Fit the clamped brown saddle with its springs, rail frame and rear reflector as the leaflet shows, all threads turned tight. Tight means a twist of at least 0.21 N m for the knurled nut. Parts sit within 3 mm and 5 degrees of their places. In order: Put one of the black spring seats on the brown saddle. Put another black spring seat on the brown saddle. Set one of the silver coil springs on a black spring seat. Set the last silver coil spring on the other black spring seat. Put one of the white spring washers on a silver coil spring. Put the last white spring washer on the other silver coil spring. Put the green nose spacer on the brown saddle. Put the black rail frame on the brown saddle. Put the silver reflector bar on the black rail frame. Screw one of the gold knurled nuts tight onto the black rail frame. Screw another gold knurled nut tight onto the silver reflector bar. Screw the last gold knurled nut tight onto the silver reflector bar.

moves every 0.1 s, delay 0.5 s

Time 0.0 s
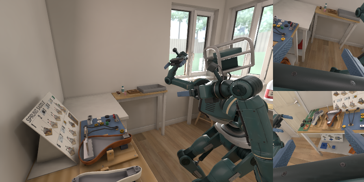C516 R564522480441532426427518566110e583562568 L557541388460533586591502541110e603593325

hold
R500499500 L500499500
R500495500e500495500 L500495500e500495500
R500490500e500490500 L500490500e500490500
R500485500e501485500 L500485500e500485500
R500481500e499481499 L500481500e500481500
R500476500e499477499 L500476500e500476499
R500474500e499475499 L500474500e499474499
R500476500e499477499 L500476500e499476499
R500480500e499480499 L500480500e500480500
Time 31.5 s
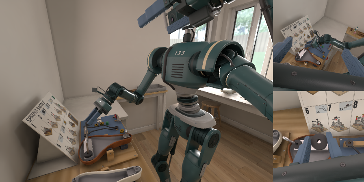C516 R438577392436563456445504584034e500577478 L512482341433533566571502571110e577533298

R499511502e507504502
R500513501
R499514501
R499509501
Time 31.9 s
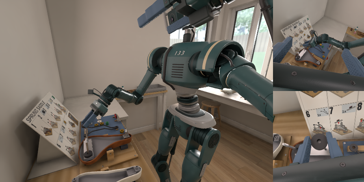C516 R434579389438563453446508583034e498577476 L512482341433533566571502571110e577533298

hold
hold
R500505501
R500510501501500501500
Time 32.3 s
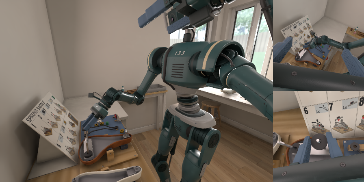C516 R434584389438562453445508583034e501578477 L512482341433532566571502571110e577533298

R499520501503500502500
R499527500505500503500
R500529500505501503500
R500525500504500502500
R500518500
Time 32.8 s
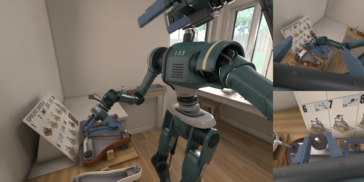C516 R434586389438562453445508583034e501578477 L512482341433532566571502571110e577533298

R500511500501500501512e505502498
R500505500e505502498
R500502499500500500500
hold
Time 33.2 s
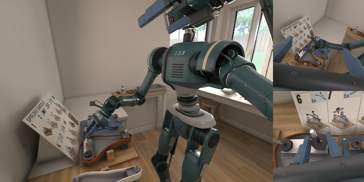C516 R434596389435562456445502584034e503579478 L512482341433533566571502571110e577533298

hold
R500500500
hold
hold
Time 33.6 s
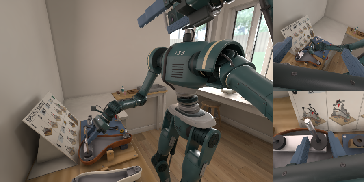C516 R434601389434562458446499584046e505580477 L512482341433533566571502571110e577533298

R504496502
R507493507
R506491519500501500500
R501492532500502501500
R494496544499503502500e508500535
R488500553499504502494e509497540
R485502557499505502500e508493543
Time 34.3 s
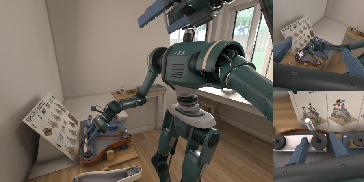C516 R434600389434563458445500584046e505580478 L512482341433533566571502571110e577533298

R483502558499505502500e508490543
R483502557499505502500e509488541
R483502557499505502500e509486539
R483502558499505503500e509484538
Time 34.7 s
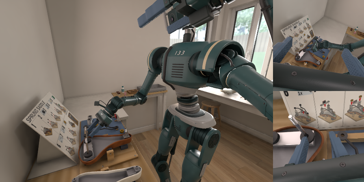C516 R435597398433562459447499585046e507580488 L512482341433532566571502571110e577533298

R483503557499505503500e509483536
R483503557499505502500e508481533
R483502555499504502500e507481529
R486502548500504502500
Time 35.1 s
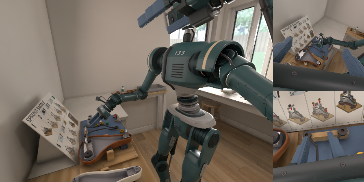C516 R428598422429559462453500588040e510577506 L512482341433532566571502571110e577533298

R489502538500503502500
R491502530499503501500
R493501523
R496501513
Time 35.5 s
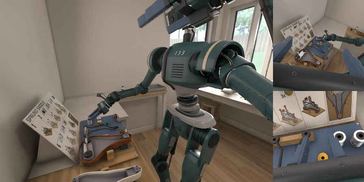C516 R421599445425556466459500591040e513569521 L512482341433532566571502571110e577533298

hold
hold
R500500500
R500501500
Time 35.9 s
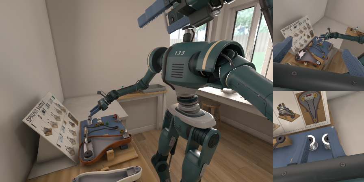C516 R414600465422554469464500593040e515563529 L512482341433533566571502571110e577533298

R498505500
R496511499500501500500
R492519498
R490525497
R491522497
